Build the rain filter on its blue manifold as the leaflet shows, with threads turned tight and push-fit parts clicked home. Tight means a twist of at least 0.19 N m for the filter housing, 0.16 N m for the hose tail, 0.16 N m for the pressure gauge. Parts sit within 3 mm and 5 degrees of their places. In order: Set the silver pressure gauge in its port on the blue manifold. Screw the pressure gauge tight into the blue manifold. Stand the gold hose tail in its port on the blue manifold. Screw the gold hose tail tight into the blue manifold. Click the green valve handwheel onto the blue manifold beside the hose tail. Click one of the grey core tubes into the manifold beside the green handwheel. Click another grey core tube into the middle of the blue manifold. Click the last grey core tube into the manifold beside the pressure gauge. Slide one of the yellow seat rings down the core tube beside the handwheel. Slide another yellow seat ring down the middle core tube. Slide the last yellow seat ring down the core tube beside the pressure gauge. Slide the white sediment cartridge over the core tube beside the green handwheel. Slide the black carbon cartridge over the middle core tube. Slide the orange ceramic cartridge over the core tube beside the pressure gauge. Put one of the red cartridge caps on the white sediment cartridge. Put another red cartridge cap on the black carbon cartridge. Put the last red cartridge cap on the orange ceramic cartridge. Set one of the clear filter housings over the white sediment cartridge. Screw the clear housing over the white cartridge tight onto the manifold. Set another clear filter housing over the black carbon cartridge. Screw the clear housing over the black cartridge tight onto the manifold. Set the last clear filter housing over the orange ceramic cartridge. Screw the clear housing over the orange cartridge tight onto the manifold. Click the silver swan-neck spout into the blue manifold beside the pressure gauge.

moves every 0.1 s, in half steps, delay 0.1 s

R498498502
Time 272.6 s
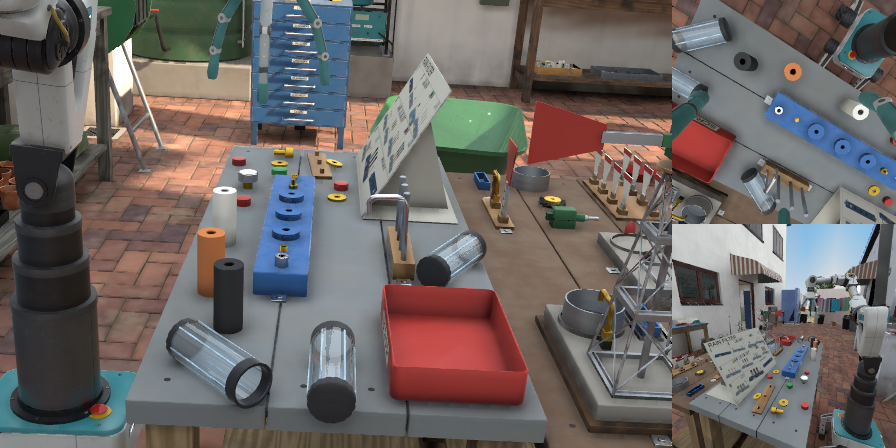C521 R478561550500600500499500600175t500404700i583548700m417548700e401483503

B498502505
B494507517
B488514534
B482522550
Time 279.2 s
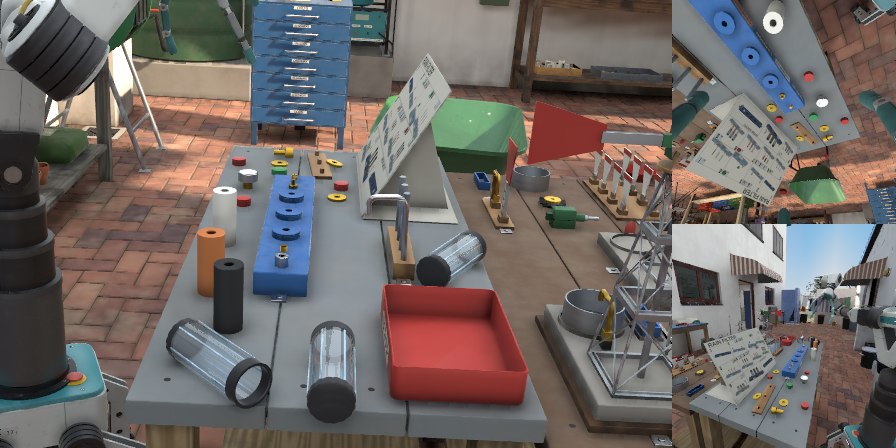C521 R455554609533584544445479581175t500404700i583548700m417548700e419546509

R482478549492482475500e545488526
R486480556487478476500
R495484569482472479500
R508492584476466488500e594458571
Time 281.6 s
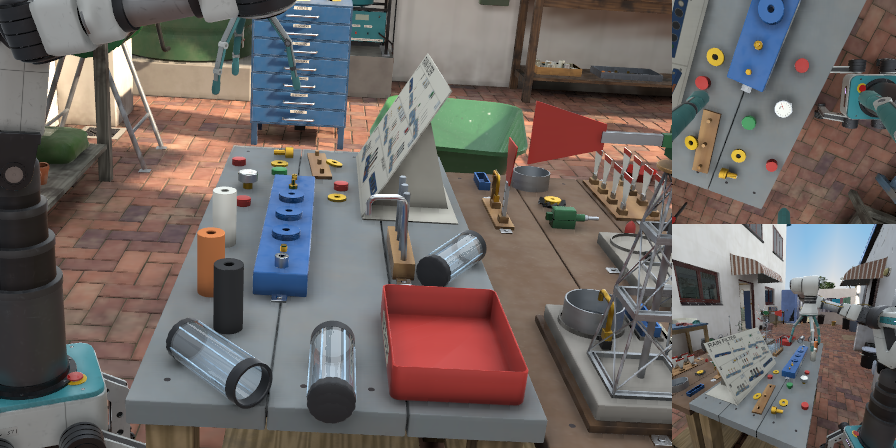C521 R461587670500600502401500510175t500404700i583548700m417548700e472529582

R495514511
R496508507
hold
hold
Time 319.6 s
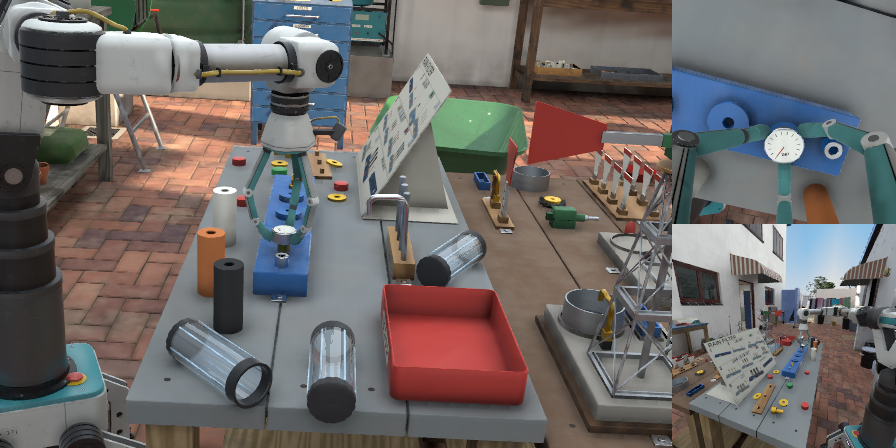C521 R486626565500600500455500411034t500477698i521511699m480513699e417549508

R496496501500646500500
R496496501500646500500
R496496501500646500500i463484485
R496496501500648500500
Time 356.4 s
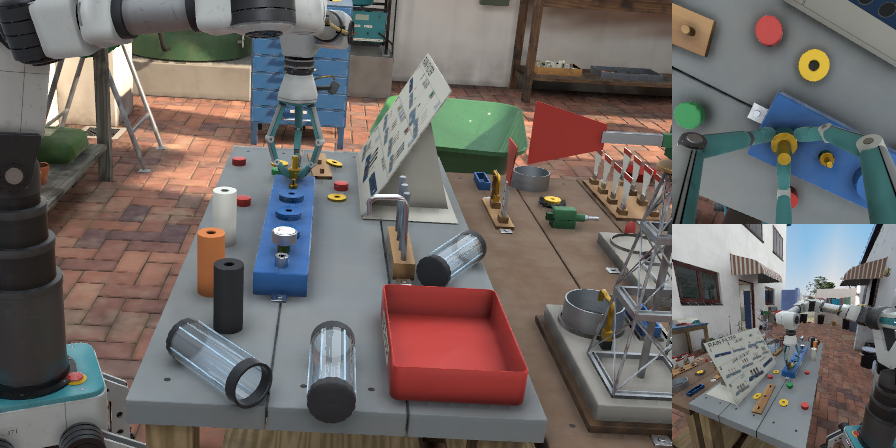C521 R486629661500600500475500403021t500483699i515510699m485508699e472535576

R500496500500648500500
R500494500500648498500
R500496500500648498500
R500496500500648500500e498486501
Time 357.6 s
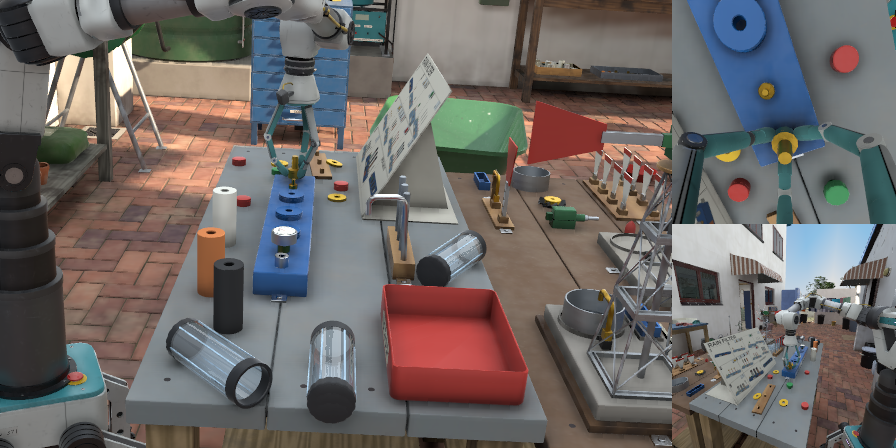C521 R486630661500600500452500588021t500483698i516509699m486509699e470527578

R498494500500602500500
R498494500500560500500
hold
hold
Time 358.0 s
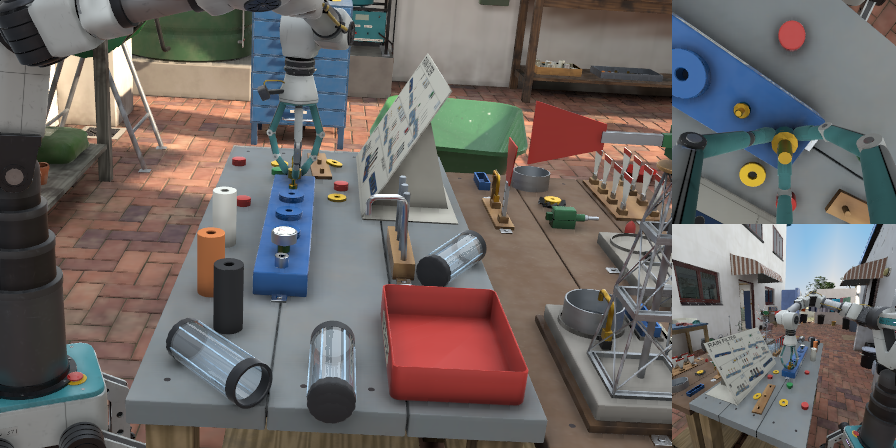C521 R486630660500600500495500600021t500483698i516509699m486509699e470525579

hold
Rm520485491
Rt500508498i488493496m510492496
R498494501500498500500t500501500i500500501m501500500
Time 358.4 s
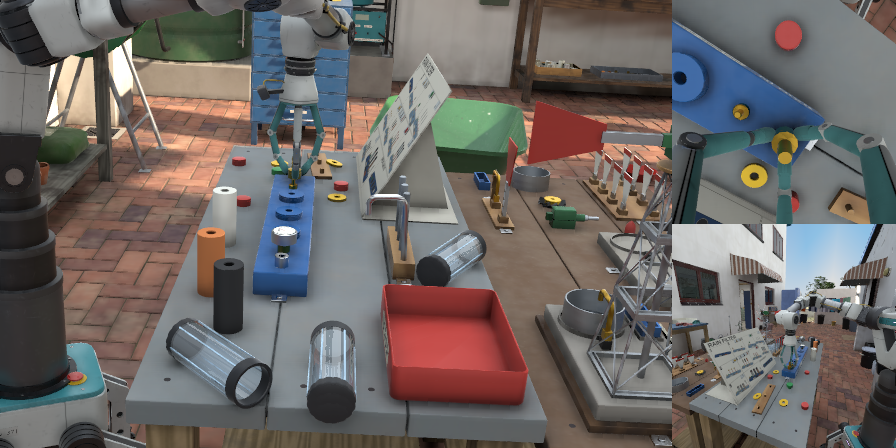C521 R486630660500600500496500600021t500483698i516509699m486509699e470525579

R498494501500496500500t500499500i501500500m499501500
Rt500499500i501501500m499501500
R498498501500472500500t500498499i501501499m498501499
R498498501500432498500t500498499i502501499
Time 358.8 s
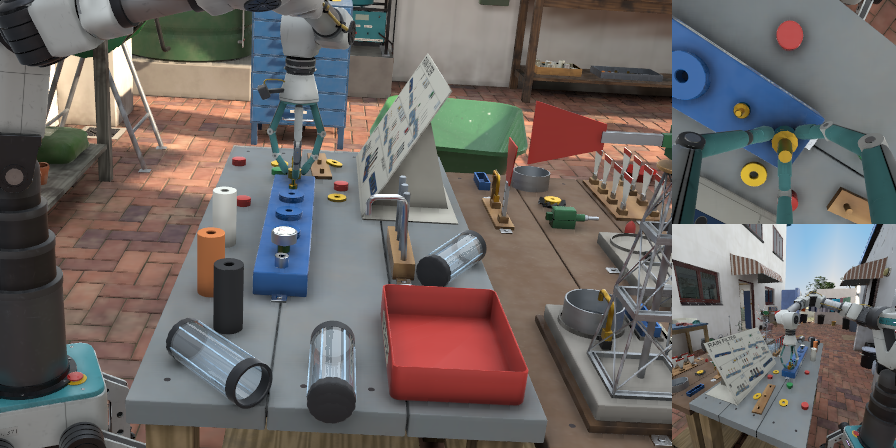C521 R487629661499600500492500600026t500480699i518511699m484510699e470525578

R498498501500392498500t500495500i504502500m495503500e503516495
R496498499500368498500t500495501m495502501
R496498501500358500500
R496498501498354500500
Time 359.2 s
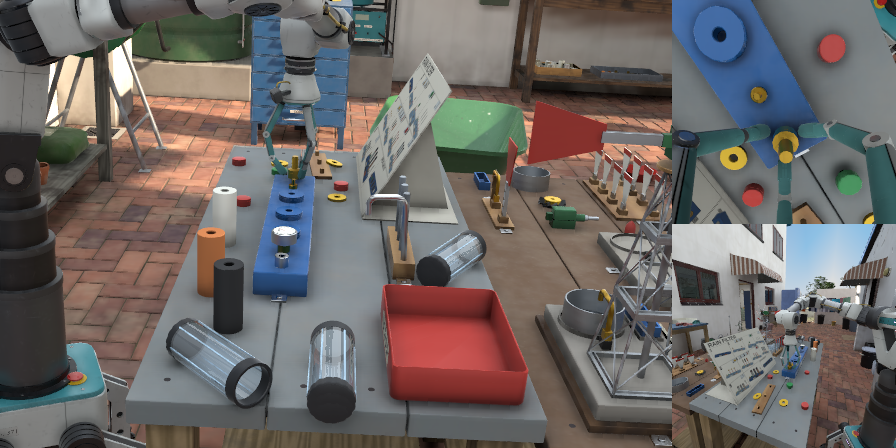C521 R486629661500600501435499576036t500475699i522513699m479512699e471528577

R498500500498354500500m499500500e505518497
R500498502500354500500
R498498501500354500500
R498496501500352500500
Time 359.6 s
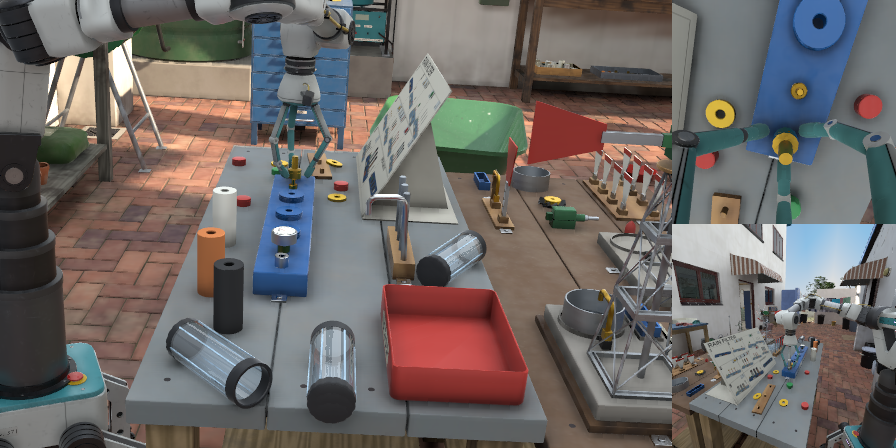C521 R487629661499600500400499507037t500475699i522513699m479512699e471530577

R498498500500352498500
R498496501500354498500e502516492
R496498501500354500500
R498496501500354500500
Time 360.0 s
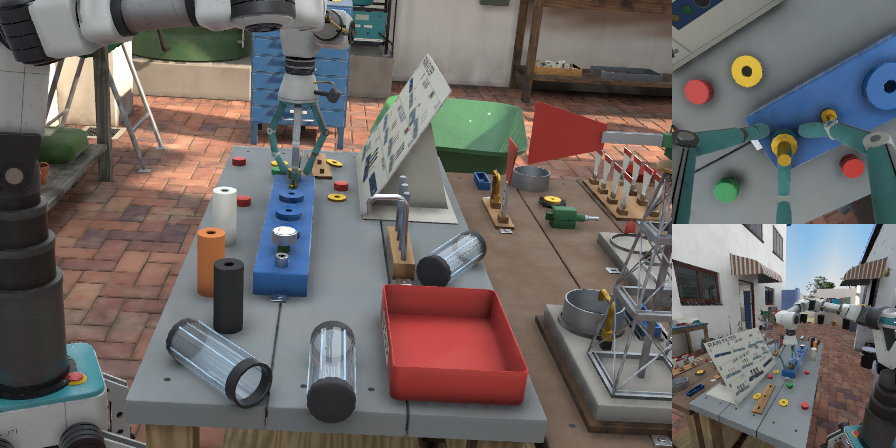C521 R487629660500600500425500434037t500475699i522513699m478512699e472533576

R498498501500354500500e501514494
R498498500500354500500
R496498501500352500500
R496498501500352500500
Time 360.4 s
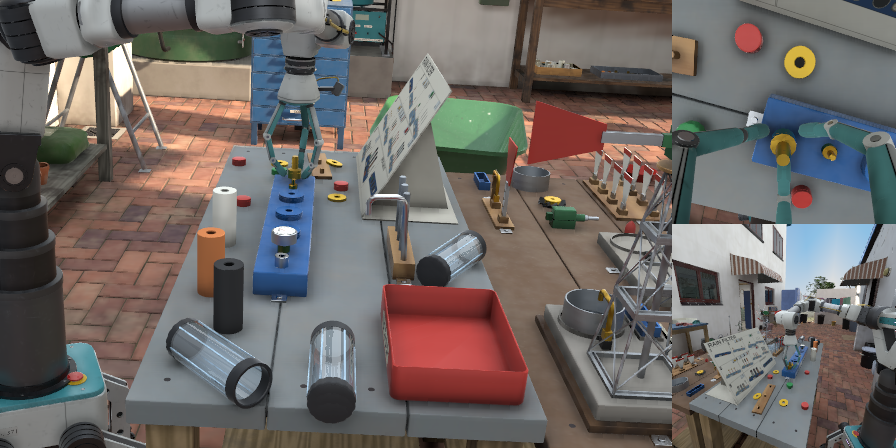C521 R487629660500600500495500400037t500475699i522513699m478512699e472535575

R498498501500354500500e501516494
R498498501500354500500
R498498500500354500500
R498498501500354500500e500510492
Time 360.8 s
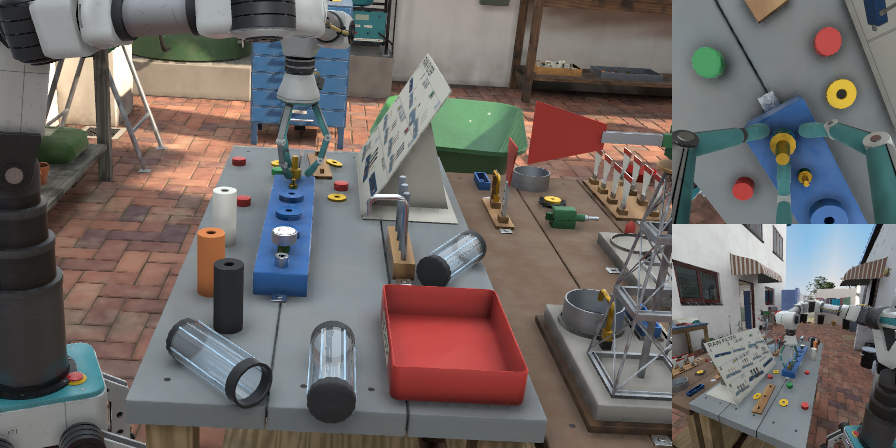C521 R486629661500600500568500427037t500475699i522513699m478512699e472538575

R498496500500354500500
R498498501500354500500
R498496501500352500500
R498498501500352500500e501512496
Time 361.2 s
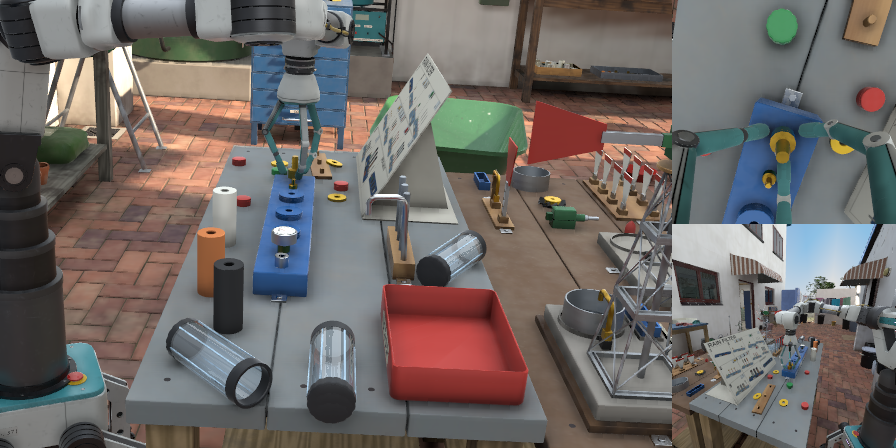C521 R486629660500600500600500497037t500475699i522513699m478512699e472539574

R498498501500352500500
R498498501500354500500
R498498501500378500500
R498496501500420500500e499502496
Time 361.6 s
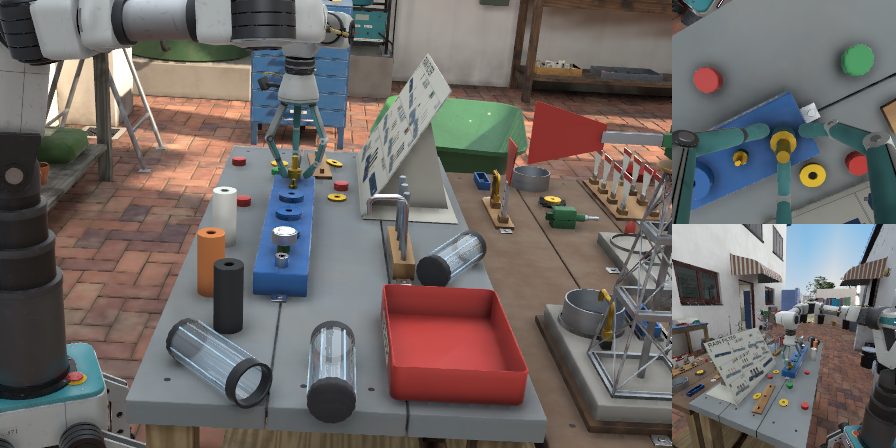C521 R487629661500600500573500569037t500475699i522513699m478512699e472541574

hold
hold
hold
hold
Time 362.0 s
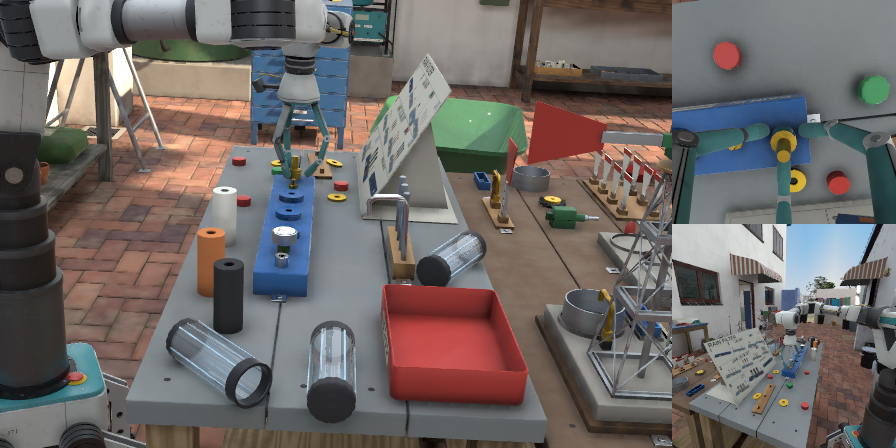C521 R487629661500600500560500580037t500475699i522513699m478512699e472540574

Rt500502500i498499500m502499500
R498498500500502500500t500508500i493496500m507496500
R498498500500504500500t500511500i490494500m510494500
R498498500500512500500t500511500i490494500m510495500
R498498501500548500500t500503498i495497498m504498498
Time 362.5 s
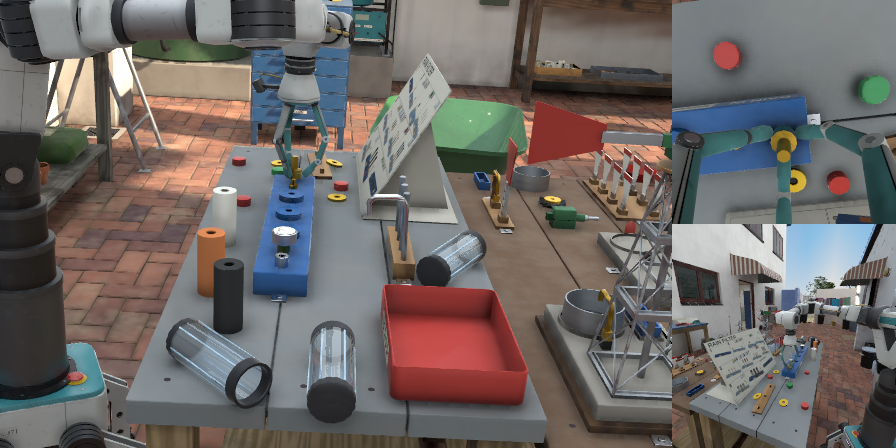C521 R487629660500600500561500579024t500481700i517510700m485509700e472540574

R498500501500590500500t500510495i485491493m512493494
R498500501500622500500t500514493i479488490m517489491
R498498501500638500500t500512496i484492493m513491494e500492502
R498496501500644500500i485493494m512492495
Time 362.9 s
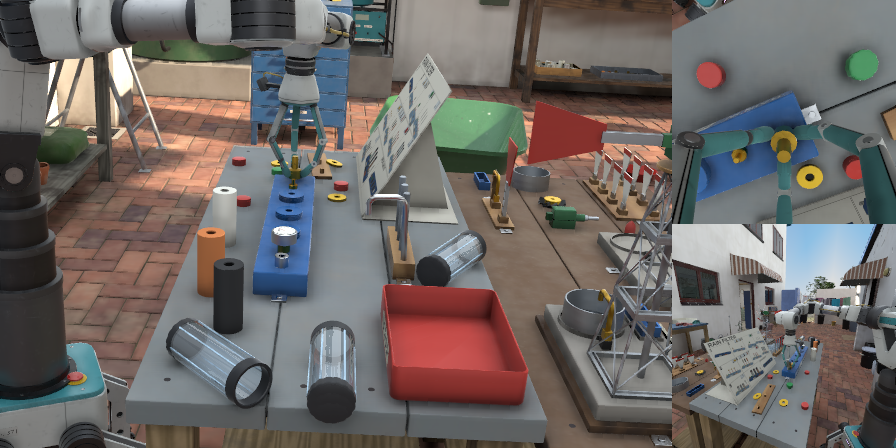C521 R487629660500600500590500544022t500481698i516508699m486508698e472540574

R498496501498646500500t500511497
R498496501498646500500
R498496501500646500500e499490504
R498496501500648498500
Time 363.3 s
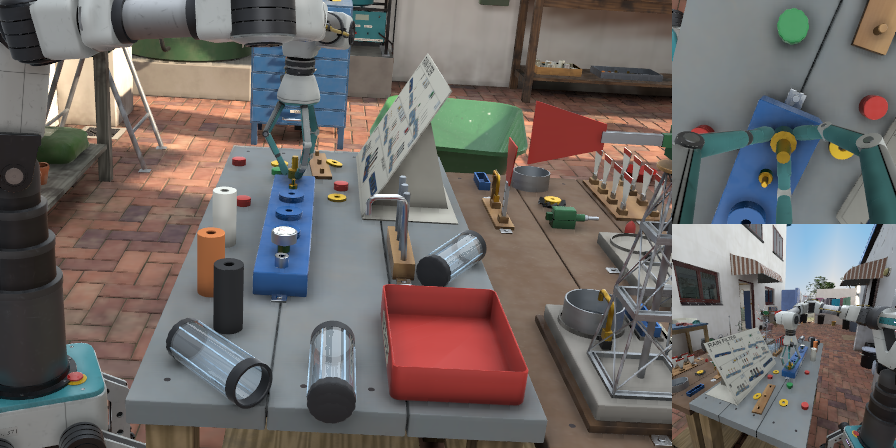C521 R486629660499600500595500468022t500481698i516508699m486508698e472538575

R500496502500648498500t500512496i484492494m514491494
R500496502500648498500t500514495i482491493m517489493
R500496502500646500500t500516495i480489492m519488492e498490500
R500496502500646500500t500517495i479488491m521487491
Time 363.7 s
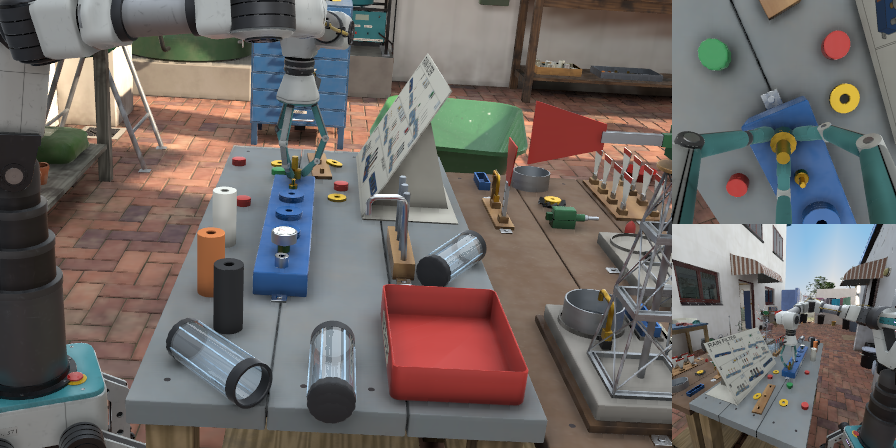C521 R486630660500600500543500410022t500482698i515509698m485508699e472537575

R500496502500646500500
R500496502500648500500t500516495e498490500
R500496500500648500500
R500496500498648500500
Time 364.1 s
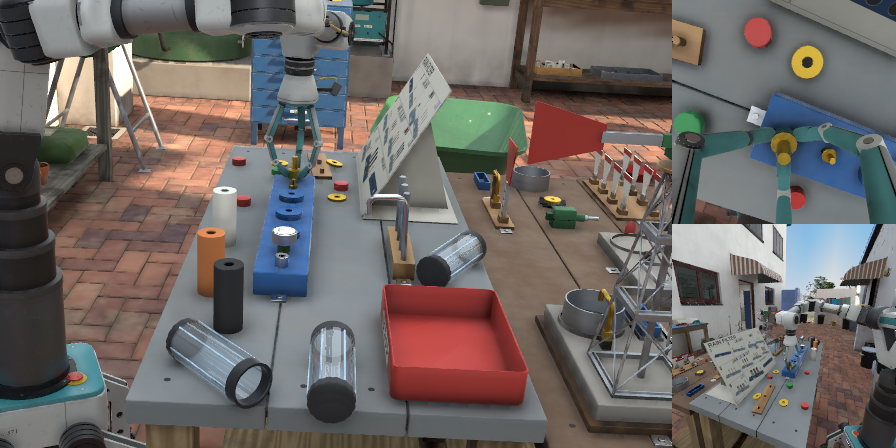C521 R486630660499600500465500406022t500482698i515509698m485508699e472535575

R500496500498646500500e498486501
R500496500498646500500
R500496500499646498500
R500496500499648498500e497484503
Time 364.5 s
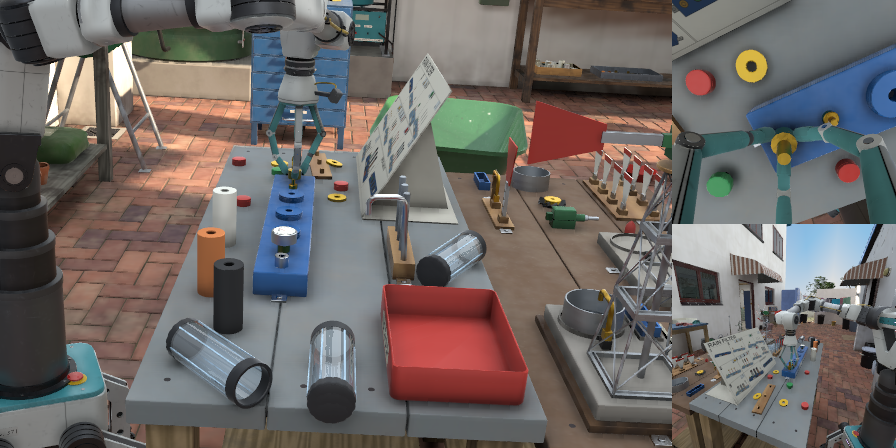C521 R486630661499600500409499459022t500483698i515509698m485508699e472532576

R500496500500648498500
R500496500500648500500
R500496500500646500500
R500496500500646500500e495480505
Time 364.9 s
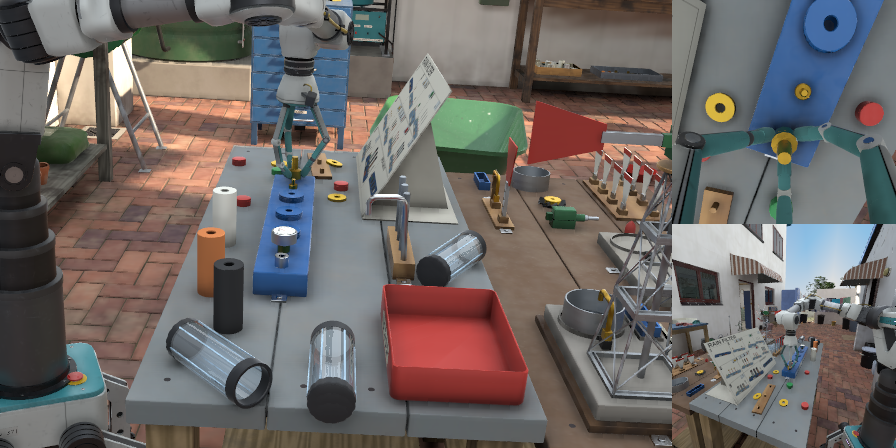C521 R486630661500600500407500537022t500483698i515509699m486509698e471530577

R500496500500646500500
R498496500500646500500
R498496500500640500500
R498496500498604500500
